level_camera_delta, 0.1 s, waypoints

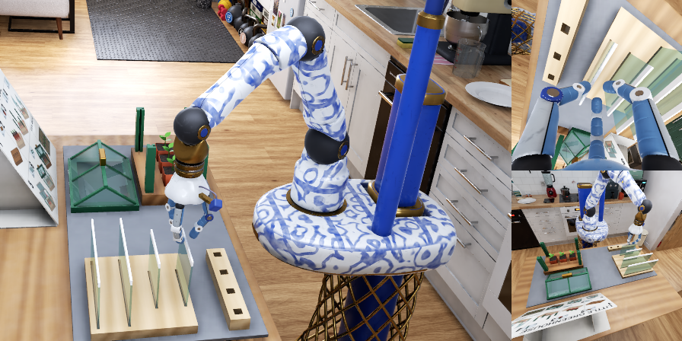R -56 832 1274, 0 100 1, -97 1 -23, 22, tips 0 -19 147, 17 10 147, -16 10 146. Base. Camera 1873, 5 46 88, 99 -12 0

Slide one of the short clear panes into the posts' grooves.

R499500494499500500499t500500500i499500501m499499501 B500500500
